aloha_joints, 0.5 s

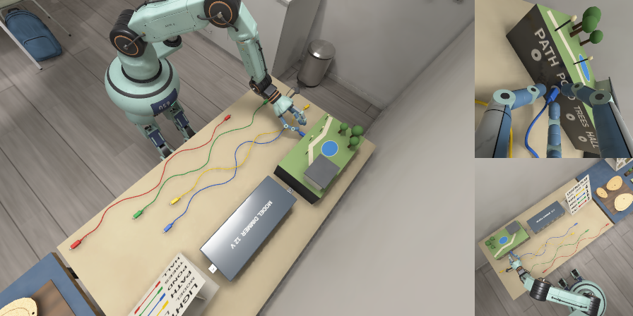R joints -34 53 101 37 -51 42, 609 311 74, 91 9 -40, 29 -84 47, 27, tips 0 -22 146, 18 10 146, -18 11 147. Torso joints 280. Base. Camera 760 -341 880, -26 37 -89, 74 67 6
[-0.599, 0.919, 1.755, 0.640, -0.891, 0.739, 0.19, 0.000, -0.022, 0.146, 0.018, 0.010, 0.146, -0.018, 0.011, 0.147, 0.280, 0.000, 0.000, 0.000]

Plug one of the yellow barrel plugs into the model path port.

[-0.461, 0.871, 1.835, -0.237, -0.783, 1.038, 0.19, 0.000, -0.022, 0.146, 0.019, 0.011, 0.147, -0.019, 0.011, 0.146, 0.280, 0.000, 0.000, 0.000]
